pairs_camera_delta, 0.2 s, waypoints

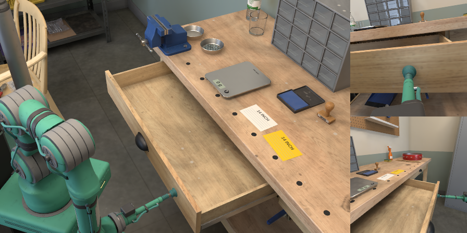R -2 252 1361, 80 -34 49, 60 51 -62, 40. Camera 1865, 0 -75 -67

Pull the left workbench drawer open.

position x=-1 y=+2 z=-2 rotation rx=+0.0 ry=-0.5 rz=+0.0
